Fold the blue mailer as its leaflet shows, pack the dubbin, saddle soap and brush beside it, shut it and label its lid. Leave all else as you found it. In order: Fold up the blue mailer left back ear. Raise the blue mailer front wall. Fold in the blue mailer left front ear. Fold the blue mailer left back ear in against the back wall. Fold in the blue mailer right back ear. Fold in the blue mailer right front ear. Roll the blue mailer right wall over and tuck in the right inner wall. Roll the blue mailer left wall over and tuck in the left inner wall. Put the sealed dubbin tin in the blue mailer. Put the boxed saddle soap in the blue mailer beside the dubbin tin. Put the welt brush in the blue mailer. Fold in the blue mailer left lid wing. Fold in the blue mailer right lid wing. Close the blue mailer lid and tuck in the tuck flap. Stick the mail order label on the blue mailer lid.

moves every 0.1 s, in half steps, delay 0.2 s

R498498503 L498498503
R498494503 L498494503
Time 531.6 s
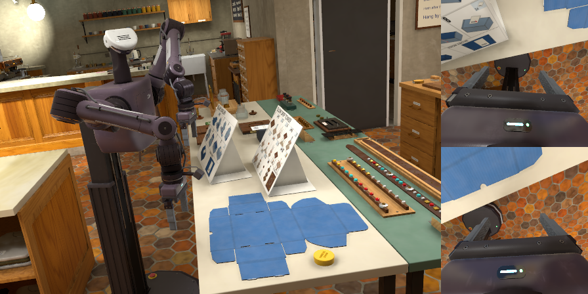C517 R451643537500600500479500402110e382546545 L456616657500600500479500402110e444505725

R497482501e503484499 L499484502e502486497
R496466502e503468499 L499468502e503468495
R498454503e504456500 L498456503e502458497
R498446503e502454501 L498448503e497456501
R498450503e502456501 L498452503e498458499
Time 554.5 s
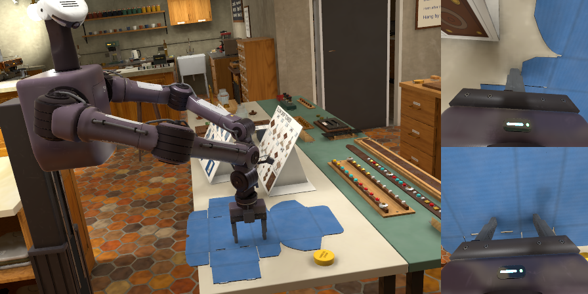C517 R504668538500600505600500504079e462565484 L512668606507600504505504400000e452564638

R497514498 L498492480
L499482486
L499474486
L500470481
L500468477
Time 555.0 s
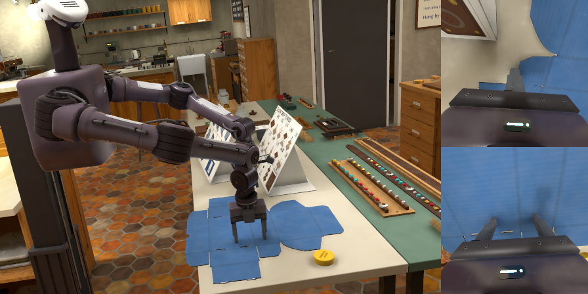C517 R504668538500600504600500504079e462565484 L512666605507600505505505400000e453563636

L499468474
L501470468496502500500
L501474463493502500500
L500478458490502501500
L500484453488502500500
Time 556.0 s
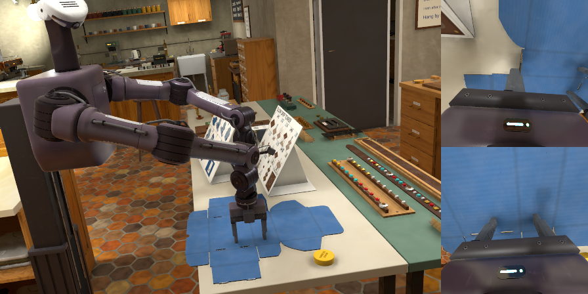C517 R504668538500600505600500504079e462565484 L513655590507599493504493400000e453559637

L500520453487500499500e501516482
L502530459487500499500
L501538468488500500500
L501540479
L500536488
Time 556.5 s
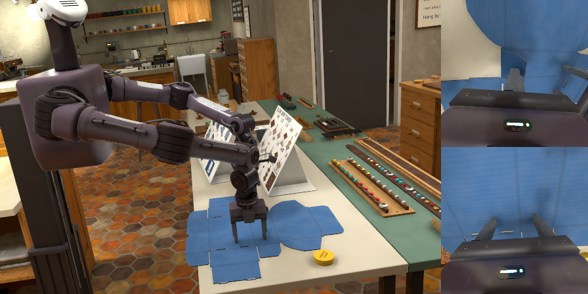C517 R504668538500600505600500504079e462565484 L514661577508598480503480402000e454564632

L500522496
R495510497501500498521 L497502501
R492490493502500492500 L494466513
R487466487505498484500 L486436522501504498500
R478448486505498480500 L469442512499514495500
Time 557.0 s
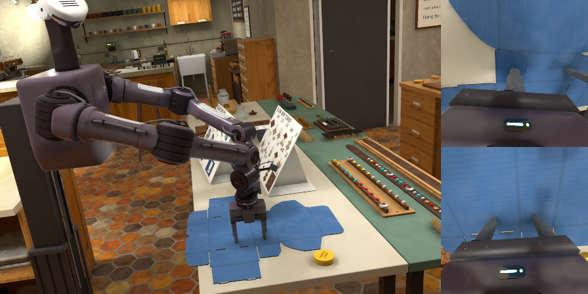C517 R504667538500600505600499504079e462564484 L513665576507598479503479402000e454567630

R466446491505500480500 L450470493496524491500
R454462495504500482500e487482452 L444486485497530489500e486490534
R446478500503498480500 L447490484497534489540
R442488502504498482500 L459494487494540487540
R440494503503498483500 L467500489493548484540
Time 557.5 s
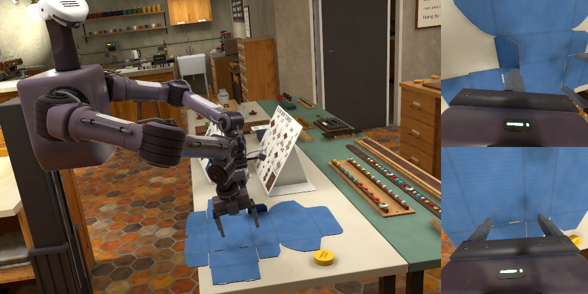C517 R496657536518598509598481505100e458559467 L503655576510597476483478404000e450562643

R439494505503500483500 L467502492494554482540
R440492506504500482500 L468500490494554480540
R440494503504498482500 L470502491494554480540e490490517
R437494504504498482500 L470506491494554482540
R439494508504498482500e495508497 L472510492494554482529
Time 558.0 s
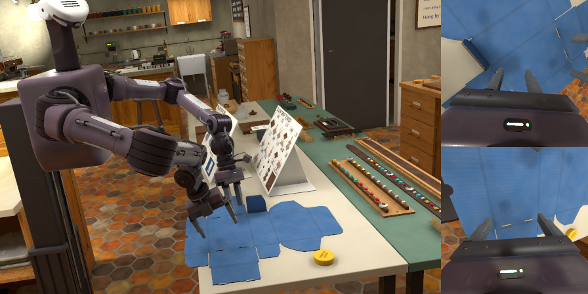C517 R480654537535593512593464505100e454561458 L495655574512593465438479424054e445560652

R442496511503498483500 L474516493494554480500
R447496522504500482500 L483520494494554480500
R450500533504500482500 L486526496493554481500
R456504541503498480500 L490530497493554481500
R465504549503498480500 L494528499494550482500e513502482
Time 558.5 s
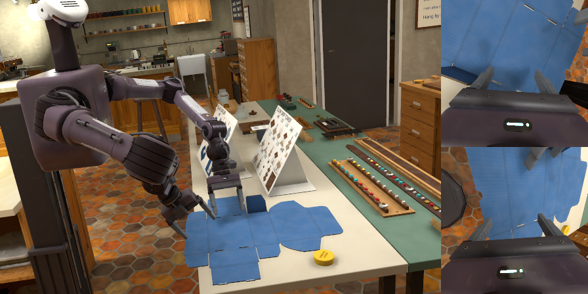C517 R464653541550585516586448504100e452565458 L489659572507589455406490467090e443560655

R471506552504500482500 L497524498497532489500e514502481
R471506552504500482500 L498520499e508508486
R471506552504498482500 L497520501e505512489
R473506549503498483500 L497518501
R484502530 L497516501
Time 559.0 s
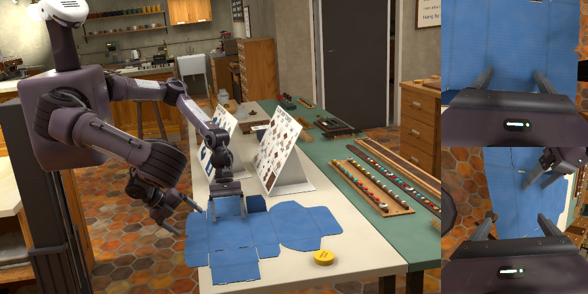C517 R455655556566573519574433503100e457576478 L488666571502586450400500496090e445561651

R495502509502500497500
R502500497
hold
hold
hold
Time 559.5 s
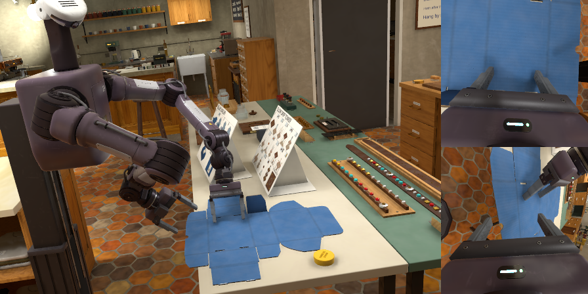C517 R453656560569569520570429502100e457577484 L488666571502586449400500496090e445562651

R501500498
R502500497
R502500497
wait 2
R515518495
R530534490499498502500
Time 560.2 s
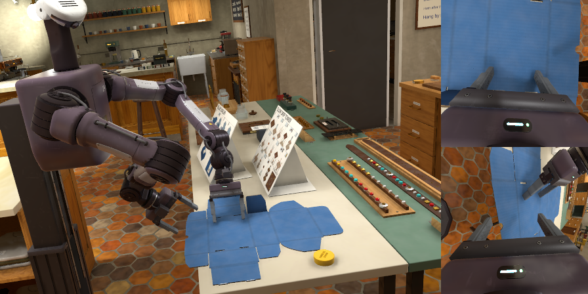C517 R453656560569569520570429503100e457576484 L488666571502586449400500496090e445562651

R536534494
R536528498500500500500
R526506499
R517482499
R513472498
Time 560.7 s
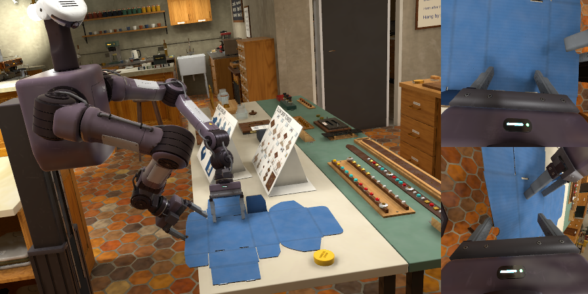C517 R461663559569570520570429503100e461569491 L488666571502586449400500496090e445562651

R517470499501500503500
R523474500500500512500
R531480503500500523500
R537488504498502529500e485514448
R539492501498502534500e489506468
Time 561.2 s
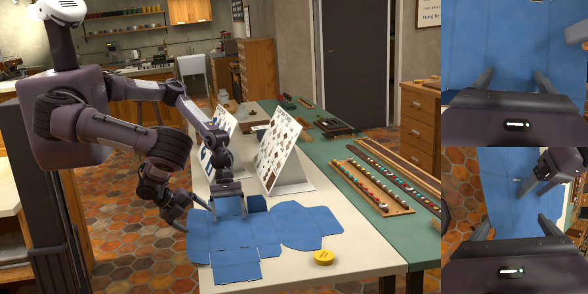C517 R465657559563575521576435504101e461568482 L489666571502586449400500496090e445562651

R539498501497502536500e497496482
R542506500498502534500
R539514501498500534500
R537520501497500536500
R532524501498502534500
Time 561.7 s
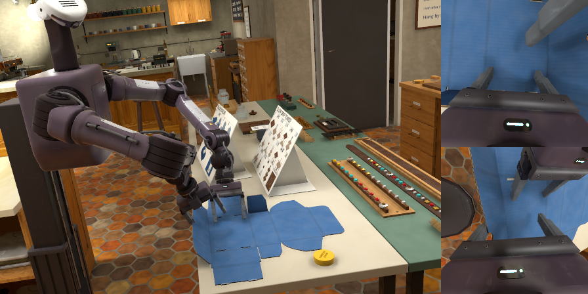C517 R474657559535592519593464505101e458569474 L489666571502586449400500496090e445562651

R526528499499502532500
R519530500498500529500
R513530501499500528500
R507532500499500521500
R504532498499500513500 L490514501
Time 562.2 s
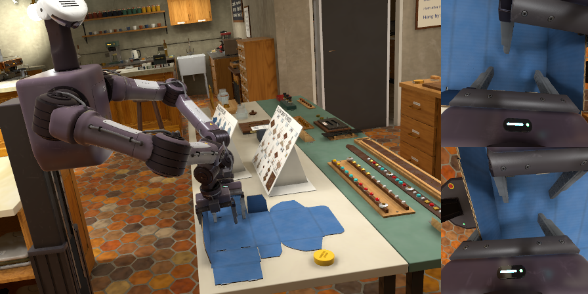C517 R480664560506598517600493505101e459570479 L489666571502586449400500496090e445562651

R501522498 L491502504
R499520497500500504500 L490486508503502502460
L495454520509500501460
L496426533514498499460
L482424545516500500500
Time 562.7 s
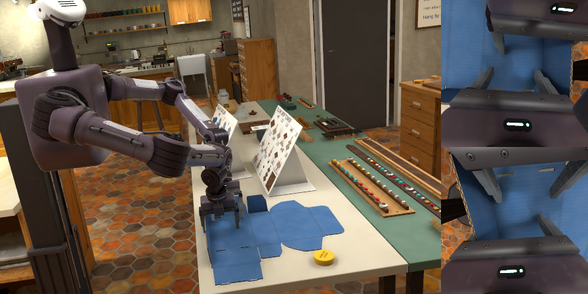C517 R481667560500598518600500505100e459572483 L487664573501587451400499496090e445561652

L472432553515500502500e479444534
L462444559517500503460e472448534
L454456561518500501460
L438470551518500501460
L427486540517500503460
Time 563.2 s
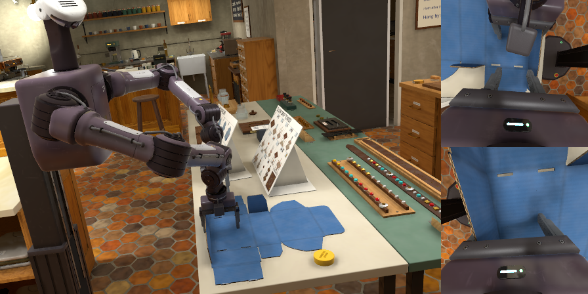C517 R481667560500598518600499505100e459572483 L480646587502594465400500495047e439547661

L423512526517500503500
L430536516518500501500
R498518496499500509500 L459564506518500501500
L487576502515500502500e540530466
L499552497509500501500e531516472
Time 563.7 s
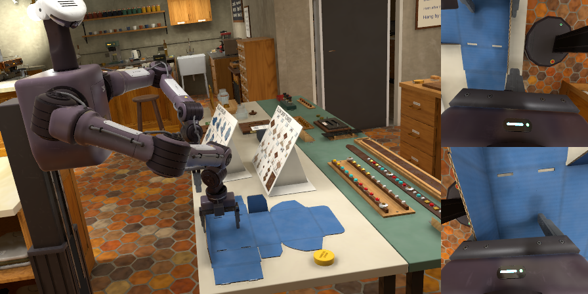C517 R481667560500598517600499505100e459572483 L462648595501598480400500495000e432545668

L501516498e513502487
Le501500498
hold
hold
L514512499
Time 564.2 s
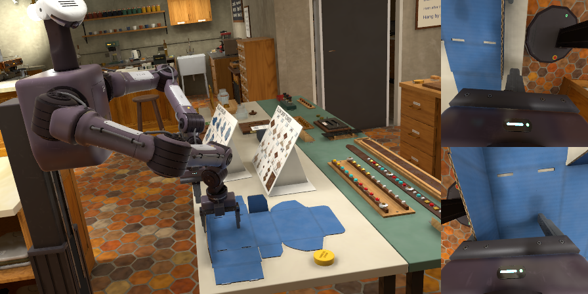C517 R482667560500598517600499504100e459572483 L461657595501599486400500495000e437549663

L526524499
L534518502
L541506506
L546500502
L550498495497498501500
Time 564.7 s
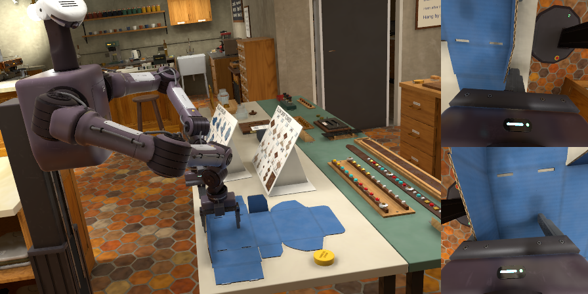C517 R482667560500598517600499504100e459572483 L468661596500599486400500495000e439550660

L554498481493500500500
L552500468491500499500
L541500452489500498500e526504469
L532500444488500497500e522508471
L519500446485500498500
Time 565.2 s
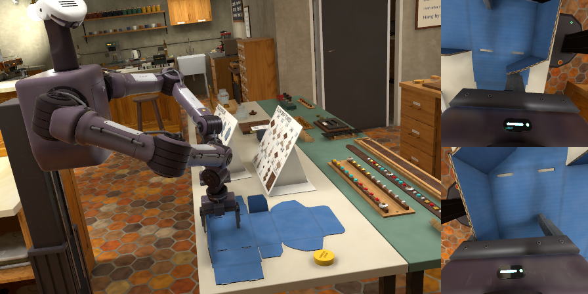C517 R482667560500598517600499504100e459572483 L480660591500598481400499495000e443552656

L504500451482500499500
L491500453482500499500
L484498453480500497500
L479498461482500499500
L474500470486500501500
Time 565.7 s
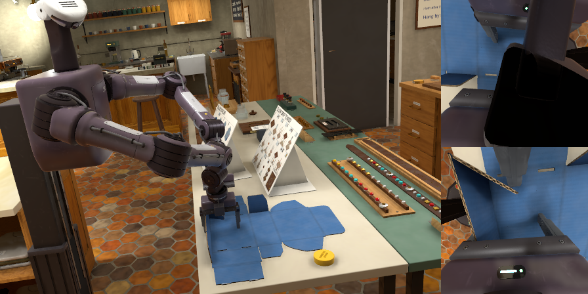C517 R482667560500598517600499504100e459572483 L482660577502594466400500495000e446555652

L474500477491500499500
L475500483
L486500492
L497494501
L518466525e494474513
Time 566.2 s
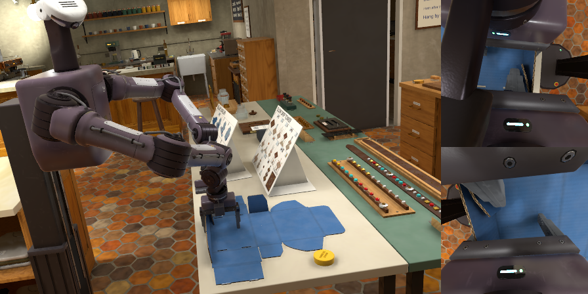C517 R482667560500598517600499504101e459572483 L476660570502591458400500495000e443558655

L536438545e488458523
L544428548e490456520
L547438538502500501540e498460508
L563460527513500501540
L575484520524500503540
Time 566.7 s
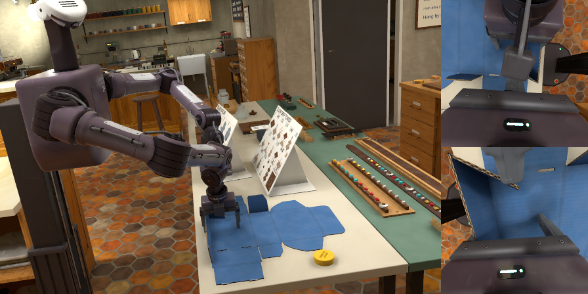C517 R482667560500598517600499504100e459572483 L483648579502591458400500495000e440551659

L579492516528500503540
L579494516529500502540
L578498517529500502540
L574506517529500502540
L561530511529500502540
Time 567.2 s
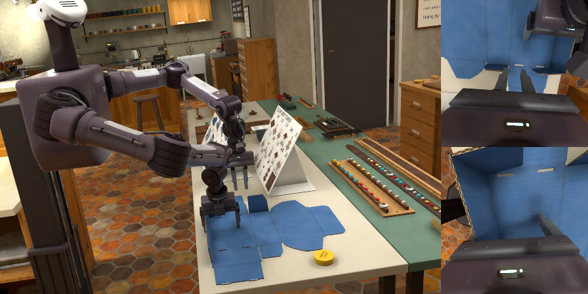C517 R482667560500598517600499504100e459572483 L504643584501598479400500495033e451544646

L544552505528500501530
L521552501516500500500
L504542500505500499500
L498538503
L495534501
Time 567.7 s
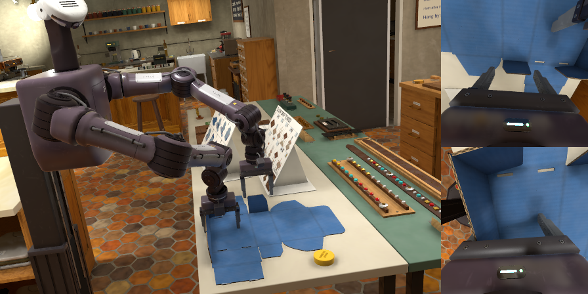C517 R482667560500598518600499504100e459572483 L516653586499600500400499495085e460548621

L480524497e499506502
L470508496
L470494496
L473484498
L469478497
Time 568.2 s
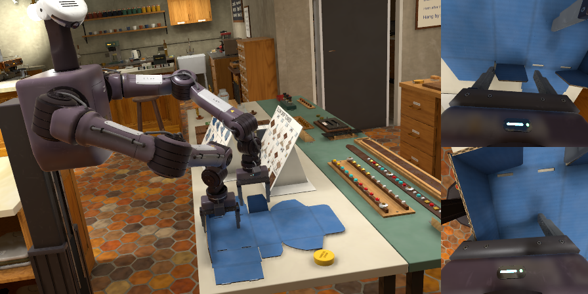C517 R482667560500598518600499504100e459572483 L512658585501600500400501495086e459550623

L463478496
L458480496
L455484496
L452486499
L448492497500500507492
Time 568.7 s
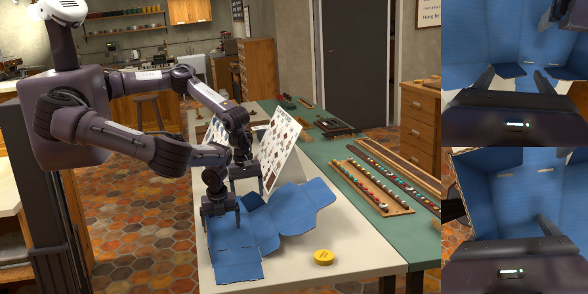C517 R482667560500598518600499505100e459572483 L506651585503600500400503495086e458546629

L447496496
L448502497
L450508498
L452512499
L462516500
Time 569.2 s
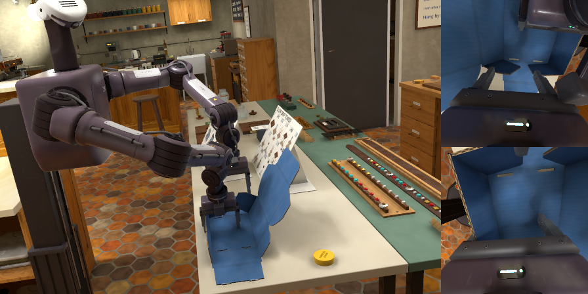C517 R482667560500598518600499505100e459572483 L495648584502600500400502495079e456543636

L474518501e504504498
L484518500
L488522500500500504489
L488524500
hold
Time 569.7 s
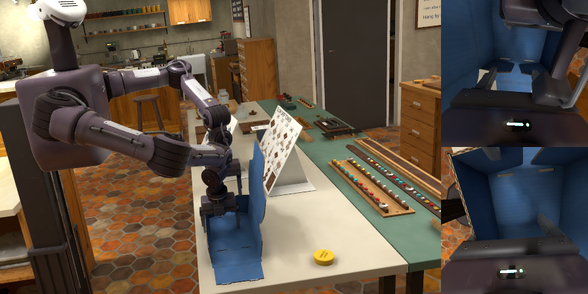C517 R482667560500598518600499504100e459572483 L489649584501600500400501495071e455543638

hold
hold
hold
R492490493
R489460487e507476488
R493426484
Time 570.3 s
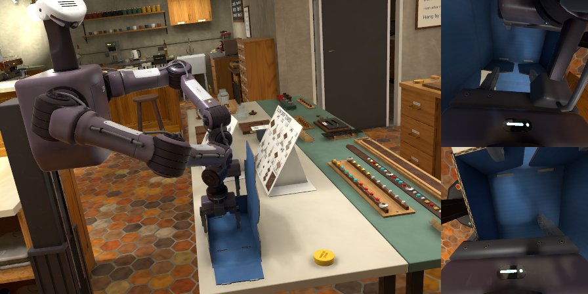C517 R481667559499599517600500505100e459572482 L489649584501600500400501495066e455543638

R493414477 L492520502
R498420461
R505434445502502501460
R513460424508510498460
R517484407518518494460
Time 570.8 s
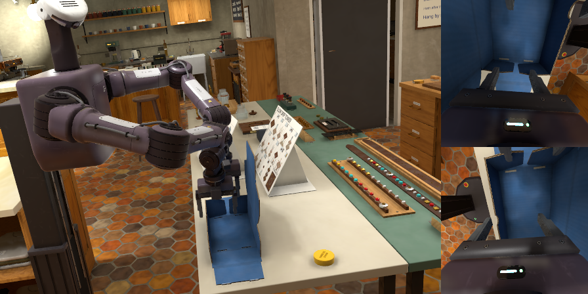C517 R481648552497598517600502504100e460563474 L489649584501600500400501495066e455543638

R517494398523522493500
R518496397523524493460e415490385
R524502402523524493460e416488407
R532514409523524493460e422494429
R544530419522524490460e434504451
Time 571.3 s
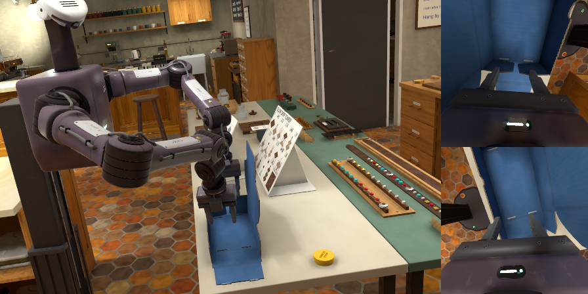C517 R485644526508594534599497486060e444560445 L489649584501600500400501495066e455543638

R554544427522524490460e455506470
R565548443521524492460e477518491
R578546461521524492471e496530507
R585540486524524491500e517534522
R588530514524524491500
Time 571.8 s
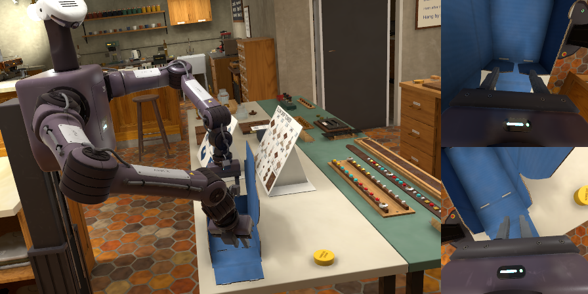C517 R500654506524584549593495463020e428561433 L489649584501600501400501495066e455543638

R574518547521524492500
R548510567520526494500
R497502547513528501500
R450498517505532510500
R429498506501532514500
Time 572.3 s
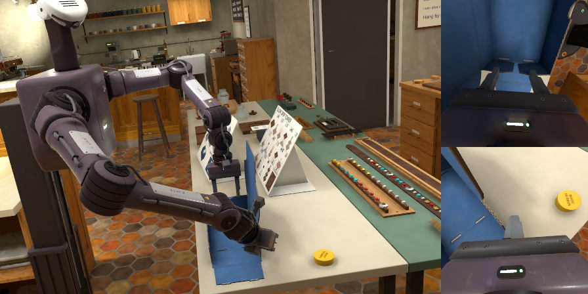C517 R518660513542571557581499442000e433571440 L489649584501600500400501495066e455543638

R429500513500532516500
R438500525500532516500
R447500538501532514500
R459500545501532514500
R469500551501532517500e523520523
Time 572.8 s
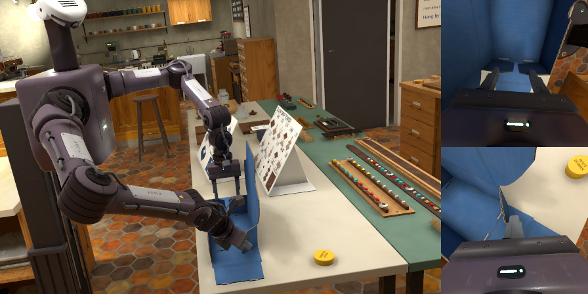C517 R501660517547576544559509420000e424572435 L489649584501600500400501494066e455543638

R482498557501532517500
R495498558500532516500
R506500555500530516500
R517500550500530516500
R524500541501532514500
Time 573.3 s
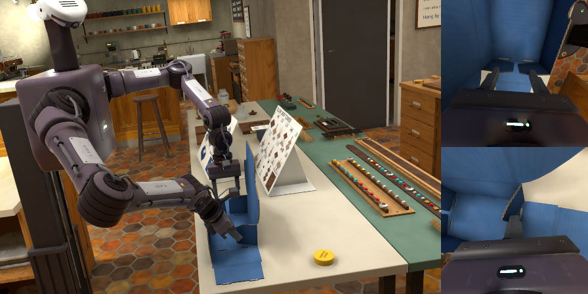C517 R496660531547583530530517406000e430578442 L489649583501600500400501494066e455543638

R530498532501530514500
R530498523501520510500
R529498518
R515500509e515496514
R502496501
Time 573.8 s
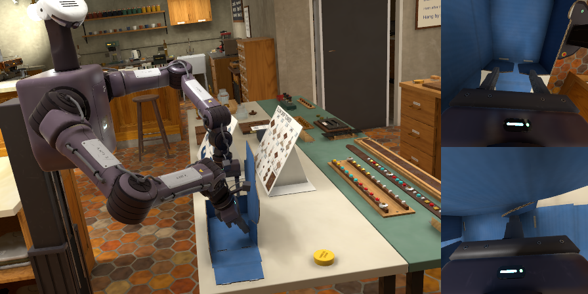C517 R503660540543588520505519402000e439586457 L489649583501600500400501494066e455543638

R485484491
R466472482
R456466476
R458468477
R476480485
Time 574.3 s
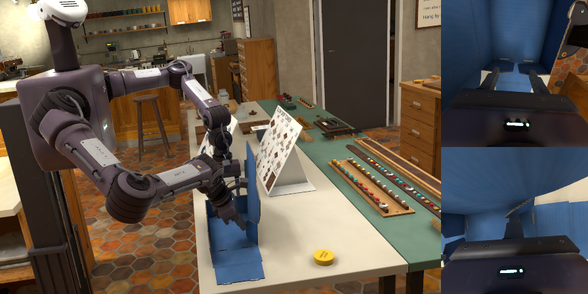C517 R498655537543588520505520402000e438583453 L489649583501600500400501494066e455543638

R492494498
hold
hold
hold
hold
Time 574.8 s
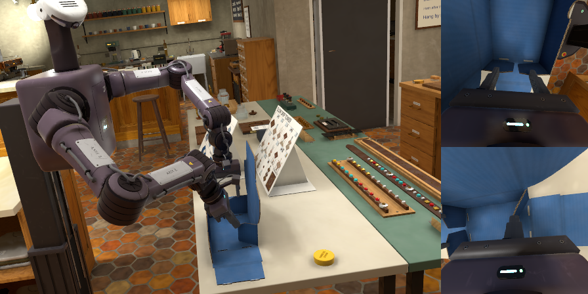C517 R495652535543588520505520402000e436583451 L489649583501600500400501494066e455543638

R499500502
R498500503
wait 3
R474472482495490509500
R447446461491482518500
R433450445490480520500e495460466
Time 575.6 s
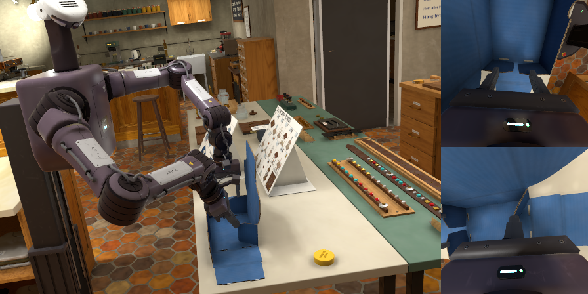C517 R494652535542589520506519402000e436583451 L489649583501600500400501494066e455543638

R421472441488478521500e488462462
R416488437488478521500e479466461
R420498440489478522500e479460461
R433526448489478522500e485472475
R451558461488480521500
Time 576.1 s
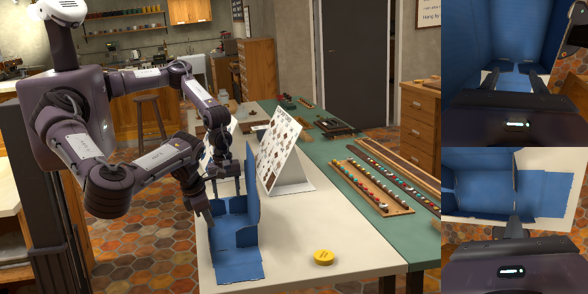C517 R474643521521596518523513403000e433574441 L489649583501600500400501494066e455543638

R474584477488480521500
R499590490490480520500
R532558498494488513500
R557518502
R563498508
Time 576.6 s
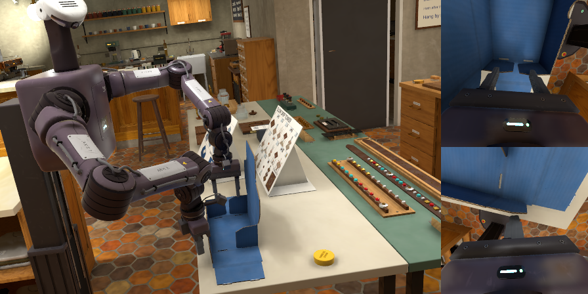C517 R467661513500599511538510408000e433575442 L489649583501600500400501494066e455543638

R551498512498500499500
R545498523e538492535
R542498535e543486538
R535498547e539494544
R522498556e534504549
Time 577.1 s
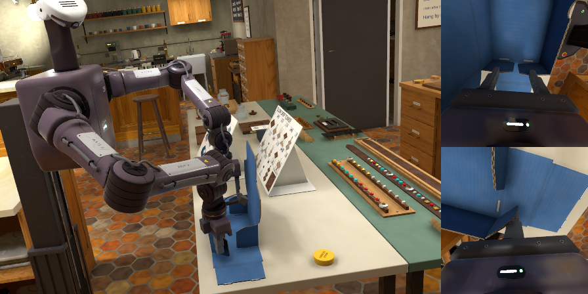C517 R482662516499600510539509408000e441575450 L489649583501600500400501494066e455543638

R509498559e530500546
R495500558e529494541
R485500552e521496534
R480498544
R474498536
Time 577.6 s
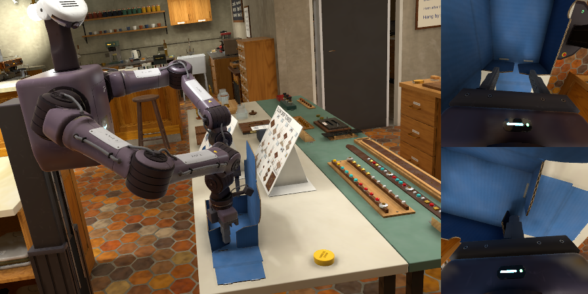C517 R485662531499600510539509408000e450574462 L489649583501600500400501494066e455543638

R468500530
R467500520e505498508
R468500514e508488502
R481500507e506490501
R495496501
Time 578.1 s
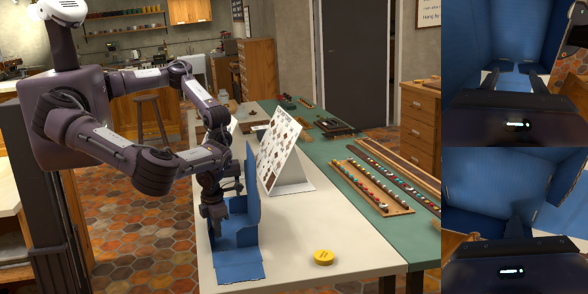C517 R478661539500600510539509408000e452575466 L489649583501600500400501494066e455543638

R518466490e510470495
R537436478e520434486
R532426470e519420481
R517434464e508428475
R518458443498506499500e492452463
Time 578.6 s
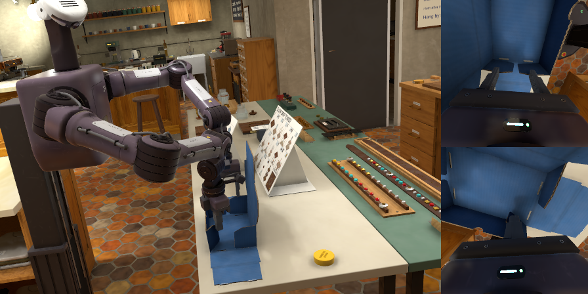C517 R482652536500600510539509408000e455567464 L488649583501600500400501495066e455543638

R525484424497512498500
R527496413494514499500
R525500412494516499500
R522510413495516497500
R517520414495516497500
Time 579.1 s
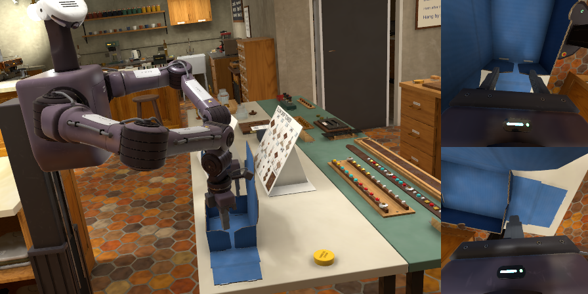C517 R487645517502600507531506405000e452555453 L489649583501600500400501495066e455543638

R514524415495514497500e471496466
R515528418495514497500
R514536419493516496500
R510544426493516496500
R506562443495516497500
